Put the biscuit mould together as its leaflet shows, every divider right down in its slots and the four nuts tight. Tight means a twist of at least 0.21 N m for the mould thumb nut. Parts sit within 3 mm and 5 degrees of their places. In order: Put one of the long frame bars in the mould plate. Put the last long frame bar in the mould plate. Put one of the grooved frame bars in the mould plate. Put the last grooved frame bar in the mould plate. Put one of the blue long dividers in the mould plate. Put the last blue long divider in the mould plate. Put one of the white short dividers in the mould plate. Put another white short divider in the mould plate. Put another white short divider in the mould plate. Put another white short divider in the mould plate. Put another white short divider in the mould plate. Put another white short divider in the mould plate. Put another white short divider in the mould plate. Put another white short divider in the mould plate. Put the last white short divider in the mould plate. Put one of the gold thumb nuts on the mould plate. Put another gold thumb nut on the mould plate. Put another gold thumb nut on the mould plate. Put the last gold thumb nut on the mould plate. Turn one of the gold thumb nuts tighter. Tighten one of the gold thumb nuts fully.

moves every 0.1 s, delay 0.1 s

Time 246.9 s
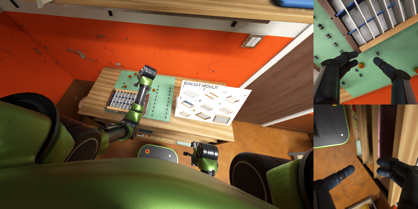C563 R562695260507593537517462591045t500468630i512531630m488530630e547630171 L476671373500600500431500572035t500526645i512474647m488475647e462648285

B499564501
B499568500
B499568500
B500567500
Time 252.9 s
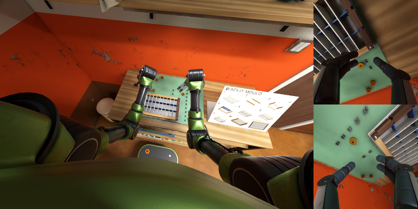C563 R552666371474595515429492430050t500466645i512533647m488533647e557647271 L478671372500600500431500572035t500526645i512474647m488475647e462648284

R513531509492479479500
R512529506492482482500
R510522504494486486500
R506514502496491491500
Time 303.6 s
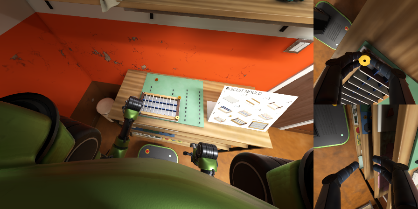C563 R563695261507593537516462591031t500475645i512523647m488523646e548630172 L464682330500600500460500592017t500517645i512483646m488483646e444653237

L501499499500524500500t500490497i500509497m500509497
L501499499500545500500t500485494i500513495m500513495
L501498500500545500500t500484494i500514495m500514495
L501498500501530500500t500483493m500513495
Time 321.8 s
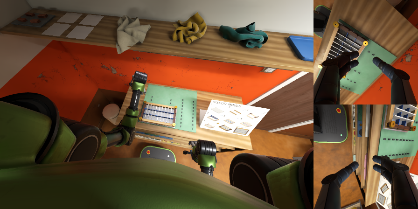C563 R562696266501592539500461592033t500474645i512524647m488524647e551633175 L472678373500600500465500594032t500525645i512476647m488476646e456651278

R497504522502477498500 L500510499505452499500
R497504523502476497500 L500511499507454497500
R497505524501475497500 L500511498509457496500
R497505525500474497500 L499511498510458494500
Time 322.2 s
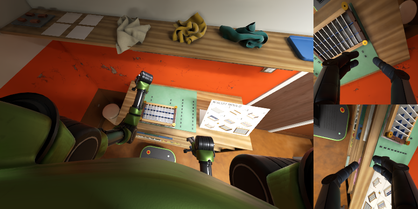C563 R561698272493592540478460589033t500474645i512524647m488524647e554638180 L472682372501600503424498565032t500525645i512476647m488476646e459650280

R496505527499473497500 L499511498510459492500
R496505528498472496500 L499511498510459490500
R496505529497471496500 L499512498510459488500
R496505530496471496500 L499512498510457485500
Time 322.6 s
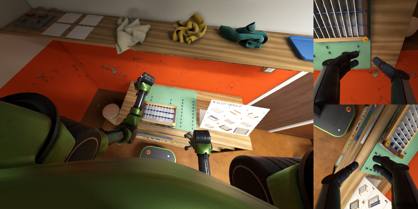C563 R560700280485592536453461579033t500474645i512524647m488524647e557643188 L472685373504599515404500526032t500525645i512476647m488476646e459650280

R495505531495470496500 L499512498510456482500
R495506532494470495500 L499511498511454479500
R495506533493469495500 L499512497511452477500
R495506534493469495500 L499512497510449474500
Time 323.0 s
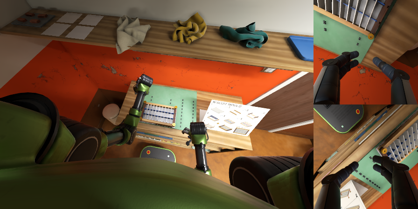C563 R559702290480594526429467562033t500474645i512524647m488524647e559648200 L472689372511595530403517482032t500525645i512476647m488476646e458651278

R495506535494468495500 L499512497509446472500
R494506536495468495500 L499512497507443470500
R494506536496467495500 L499512498504440470500
R494506536496467495500 L500511498499437470500
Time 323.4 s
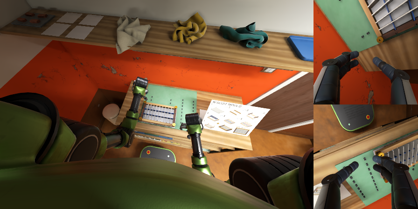C563 R557704300478597512410475537033t500474645i512524647m488524647e560653214 L472693372515587547435545439032t500525645i512476647m488476646e455652274

R494507535497467495500 L500511499493436471500
R494507535498467495500 L500511499488436473500
R494507535500467495500 L500511500484438475500
R495506535501467495500 L500510499482441477500
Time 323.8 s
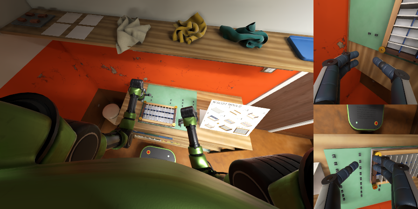C563 R555706311481598501402481504033t500474645i512524647m488524647e559654226 L472697373507585553502553415032t500525645i512476647m488476646e453652274

R494506534502467496500 L501510500481444479500
R494506533502467496500 L501510499481447481500
R495506532502467496500 L500511500481450483500
R495506532502468497500 L500510500482452485500
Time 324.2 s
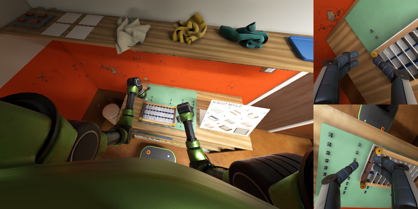C563 R554708321486599495406485470033t500474645i512524647m488524647e558655233 L472700372500593538562530427032t500525645i512476647m488476646e452651278

R495506532502468497500 L500511500483454487500
R495506532503469497500 L501511500485455490500
R495506531503470497500 L501511500486457491500
R495505529504471498500 L501511500487458493500
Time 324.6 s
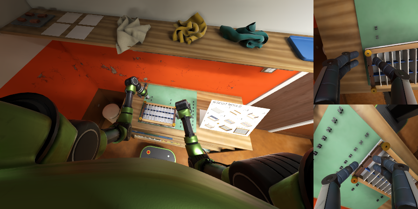C563 R552711332492599493421489440033t500474645i512524647m488524647e557654240 L472704372499598519593508464032t500525645i512476647m488476646e451650281

R495505528504471498500 L500511500488458494500
R495505527504472498500 L500511499489457496500
R496505526503473498500 L501511499491456497500
R496505526503475499500 L501511499494454498500
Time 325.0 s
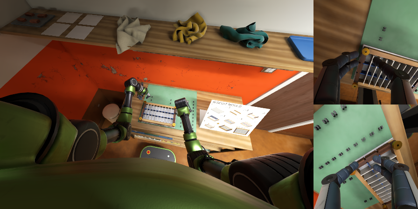C563 R551712341496600494443493418033t500474645i512524647m488524647e557654244 L472708372500600505600500507032t500525645i512476647m488476646e451650281

R496505525503476499500 L501511499497451499500
R497505523503477500500 L501512499499450500500
R497504522504478500500 L501512499500449500500
R497505520503479500500 L501513499501449500500
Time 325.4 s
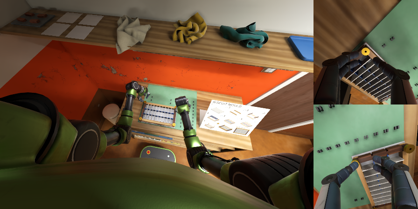C563 R549714349499600496467496406033t500474645i512524647m488524647e556653249 L472711372500600499584500555032t500525645i512476647m488476646e451651277

R497506519503480500500 L501513499501450500500
R497508518503482500500 L501514499501458500500
R498510515503484500500 L502513500501468500500
R499508511502489500500 L502510500501480500500
